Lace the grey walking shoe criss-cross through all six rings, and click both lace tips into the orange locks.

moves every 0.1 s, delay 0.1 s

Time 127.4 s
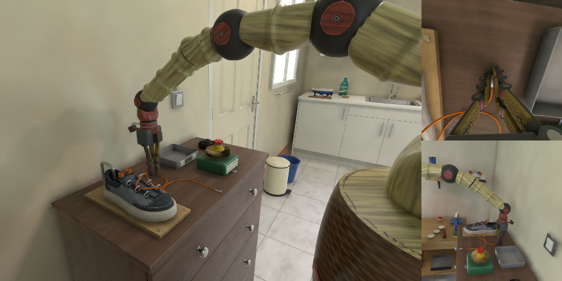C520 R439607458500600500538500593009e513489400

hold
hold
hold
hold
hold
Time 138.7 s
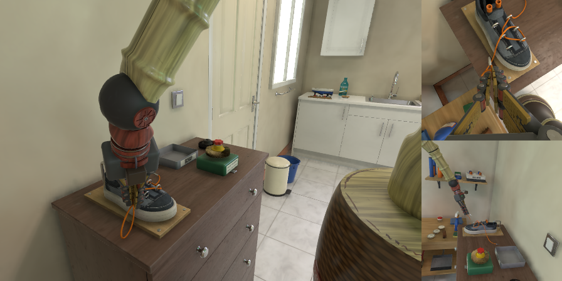C520 R454578367476586545588500548003e538437335

R518509509513500507500
R508509506514500507500
R503509505514500507500
R502508504514500508500
R503507505514500508500
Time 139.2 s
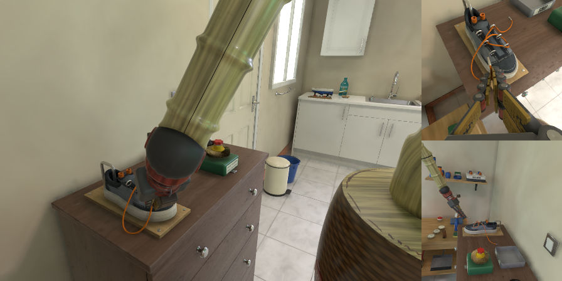C520 R462583371466570563588499548003e543447331

R503507505514499508500
R503508506514500508500
R502508506514500508500
R501507506513500507500
R501504504508499505500e488520495
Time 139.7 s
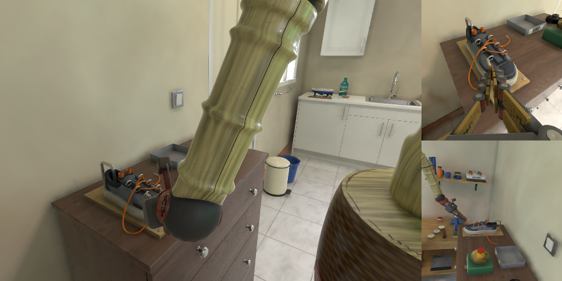C520 R462588374459548577588500547002e538462326

Re492508498
R502498501
hold
hold
hold
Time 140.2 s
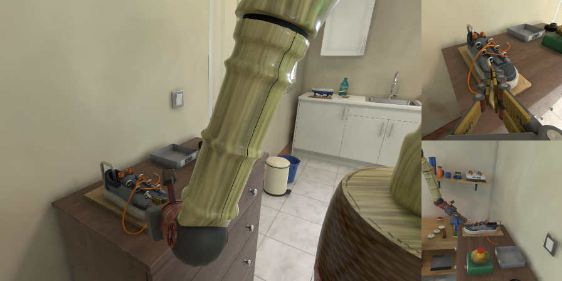C520 R462589374456541580588500548002e536466325

hold
R500499502
R500498503
hold
hold
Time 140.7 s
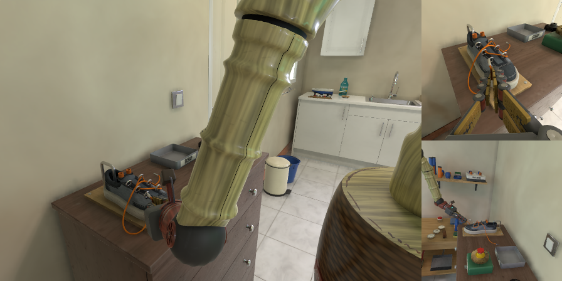C520 R462589375456541580588500548002e536466325

hold
hold
hold
hold
hold
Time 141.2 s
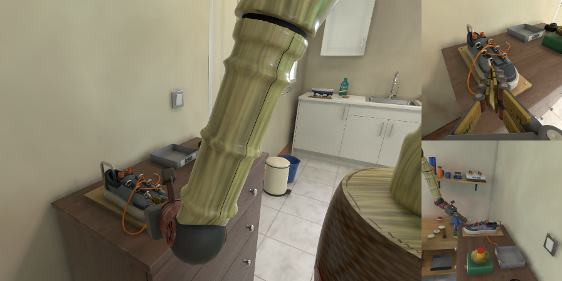C520 R462589375456541580588500548002e536466325

R495482490499500499500
R488464479498500499500
R483450473495500497500
R484448474492501496500
R482445480490501495500
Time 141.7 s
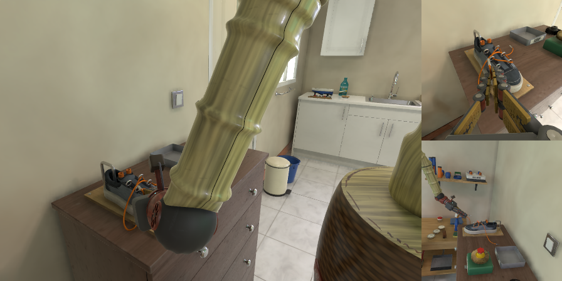C520 R458578368457544579588500548002e539457323

R481443485489501495500
R481441492489500494500
R482440496490500494500
R483440499490500494500
R484440501490500495500e515473509
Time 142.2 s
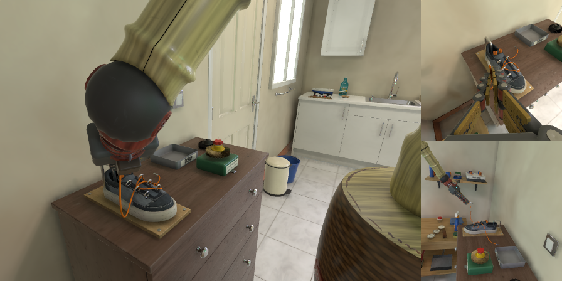C520 R449551361462561570588500548003e549435325

R484439503490500495500
R487440505490500495500
R494443513492500496500
R503447524494501497500
R516456535
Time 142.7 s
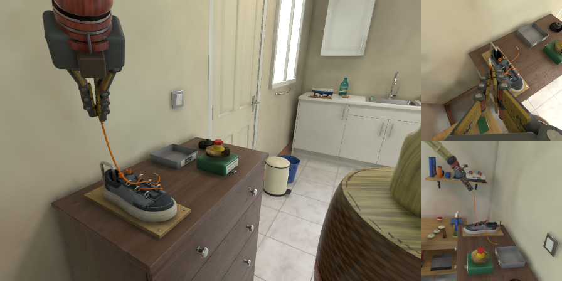C520 R442524362467574559588500548003e557422330

R525465541
R531473544500500500500
R533476545
R534481545
R537487545
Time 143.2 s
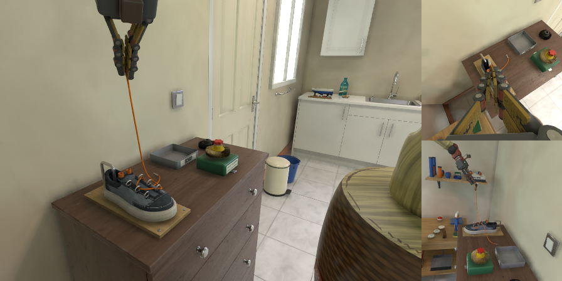C520 R453504383469577556588501548003e572414335

R539493544
R542496543
R544499542
R545502540
R547504534
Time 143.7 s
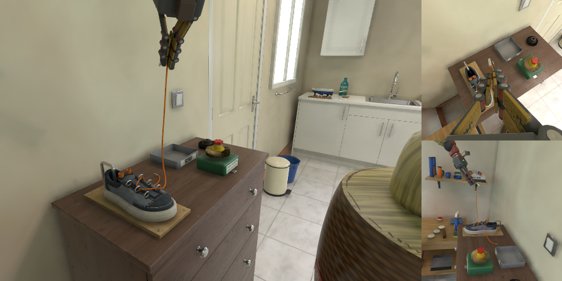C520 R472501405469577556588501548003e587411336

R548505522e525502490
R542505495e530504486
R533506468e533505485
R523504449
R516505442
